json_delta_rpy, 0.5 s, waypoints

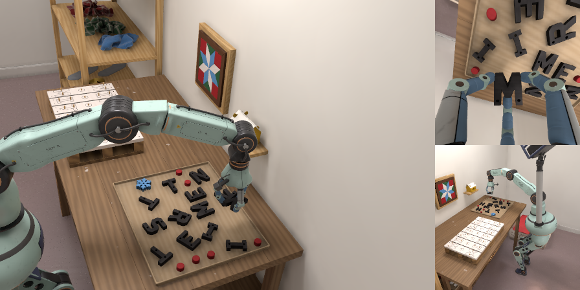R 617 -225 133, 0 0 -100, 17 99 0, 48, tips 0 -32 147, 28 16 147, -27 16 146. Base. Camera 26 -1062 1077, 42 69 -58, 88 -46 9

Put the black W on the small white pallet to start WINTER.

{"arm": {"position": {"x": -45.0, "y": 1.1, "z": 0.5}, "grip": 0.23, "thumb": {"thumb_x": 0.0, "thumb_y": 9.5, "thumb_z": -2.8}, "index": {"index_x": -11.5, "index_y": -9.5, "index_z": -4.1}, "middle": {"middle_x": 8.6, "middle_y": -4.4, "middle_z": -2.9}}, "base": {"forward": 0.2, "left": -0.1, "turn_left": 0.0}}
